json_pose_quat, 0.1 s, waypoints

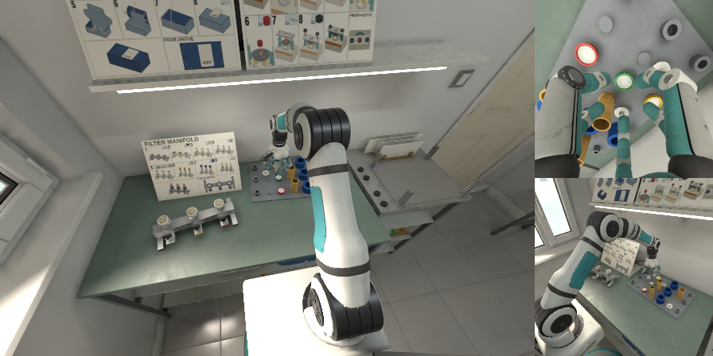R 685 1 115, -1 0 -100, 94 -33 -1, 58, tips 0 -39 147, 35 -11 147, 21 30 147, -21 29 147, -35 -11 147. Base. Camera 20 173 817, 65 -12 -75, -18 -98 0
{"arm": {"position": [0.685, 0.001, 0.115], "rotation": [0.003, -0.815, -0.580, 0.002], "gripper": 0.058, "thumb": [0.000, -0.039, 0.147], "index": [0.035, -0.011, 0.147], "middle": [0.021, 0.030, 0.147], "ring": [-0.021, 0.029, 0.147], "little": [-0.035, -0.011, 0.147]}, "base": [0.000, 0.000, 0.000]}

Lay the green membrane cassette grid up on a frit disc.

{"arm": {"position": [0.693, -0.013, 0.098], "rotation": [0.000, -0.821, -0.570, 0.000], "gripper": 0.055, "thumb": [0.000, -0.036, 0.147], "index": [0.033, -0.011, 0.147], "middle": [0.021, 0.028, 0.147], "ring": [-0.021, 0.029, 0.146], "little": [-0.034, -0.011, 0.147]}}
